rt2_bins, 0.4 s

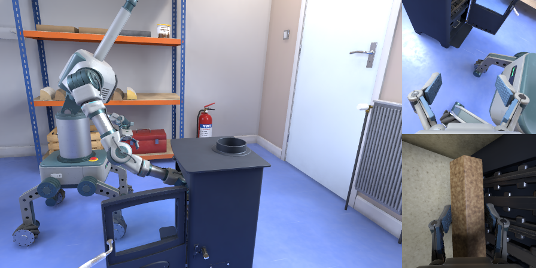R 725 -372 256, 75 -34 -57, -63 -12 -76, 62. L 278 93 409, 27 -77 -57, -86 -46 22, 96. Base. Camera 463 -1422 946, 16 95 -28, 99 -15 3

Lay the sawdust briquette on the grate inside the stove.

0 128 128 129 129 128 128 65 128 128 128 128 128 128 0 128 128 128
